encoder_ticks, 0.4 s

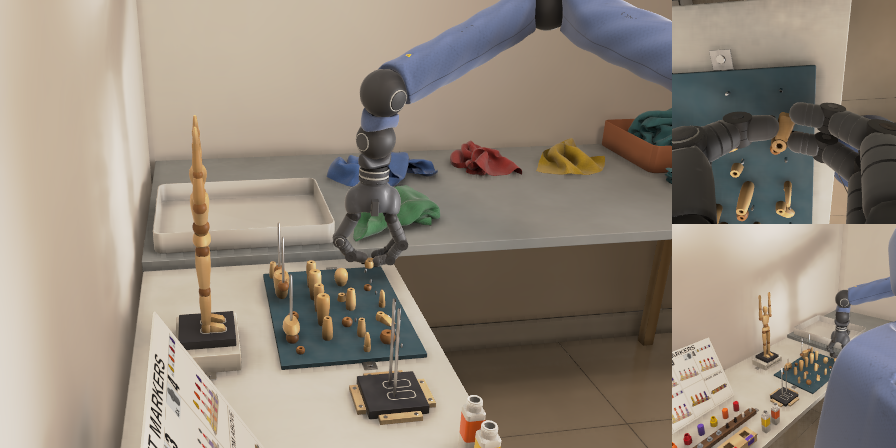R joints 111 46 -125 104 -67 9 -53, 759 -348 36, 1 1 -100, -95 -31 -1, 8, tips 0 -16 158, 15 14 160, -15 14 160. Torso joints 565. Camera 471 1027 709, 23 -89 -39, -97 -26 2
3316,2576,620,3228,1286,2150,1440,8,0,-16,158,15,14,160,-15,14,160,565

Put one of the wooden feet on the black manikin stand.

3338,2542,672,3296,1248,2162,1709,0,0,-12,156,15,12,159,-15,11,159,564
